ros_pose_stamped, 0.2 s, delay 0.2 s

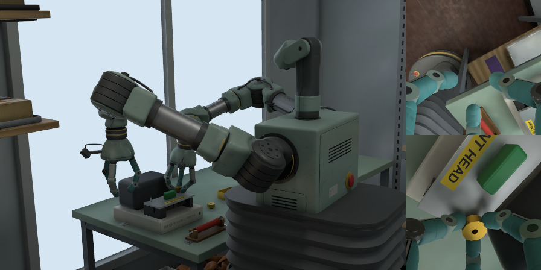R 558 -119 103, 20 5 -98, 98 7 21, 22, tips 0 -18 145, 16 10 145, -17 10 146. L 505 213 197, 0 0 -100, 99 -10 0, 42, tips 0 29 147, 25 -14 147, -25 -14 147. Base. Camera -575 1279 658, 58 -79 -20, -81 -59 -3
right_pose: {position: {x: 0.5585, y: -0.1192, z: 0.1027}, orientation: {x: 0.678, y: 0.728, z: 0.086, w: 0.058}}
right_gripper: {position: 0.0217}
right_thumb: {thumb_x: 0.0000, thumb_y: -0.0177, thumb_z: 0.1448}
right_index: {index_x: 0.0157, index_y: 0.0103, index_z: 0.1454}
right_middle: {middle_x: -0.0175, middle_y: 0.0097, middle_z: 0.1461}
left_pose: {position: {x: 0.5054, y: 0.2128, z: 0.1968}, orientation: {x: 0.742, y: 0.670, z: -0.001, w: 0.002}}
left_gripper: {position: 0.0415}
left_thumb: {thumb_x: 0.0000, thumb_y: 0.0289, thumb_z: 0.1467}
left_index: {index_x: 0.0248, index_y: -0.0142, index_z: 0.1469}
left_middle: {middle_x: -0.0249, middle_y: -0.0145, middle_z: 0.1468}
base: {forward: 0.0000, left: 0.0000, turn_left: 0.000}

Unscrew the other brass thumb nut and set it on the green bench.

right_pose: {position: {x: 0.5595, y: -0.1190, z: 0.1025}, orientation: {x: 0.676, y: 0.730, z: 0.086, w: 0.059}}
right_gripper: {position: 0.0272}
right_thumb: {thumb_x: 0.0000, thumb_y: -0.0204, thumb_z: 0.1452}
right_index: {index_x: 0.0182, index_y: 0.0116, index_z: 0.1460}
right_middle: {middle_x: -0.0200, middle_y: 0.0109, middle_z: 0.1465}
left_pose: {position: {x: 0.5056, y: 0.2127, z: 0.1966}, orientation: {x: 0.742, y: 0.670, z: -0.001, w: 0.002}}
left_gripper: {position: 0.0420}
left_thumb: {thumb_x: 0.0000, thumb_y: 0.0286, thumb_z: 0.1467}
left_index: {index_x: 0.0252, index_y: -0.0143, index_z: 0.1470}
left_middle: {middle_x: -0.0250, middle_y: -0.0141, middle_z: 0.1470}
base: {forward: 0.0000, left: -0.0001, turn_left: 0.000}
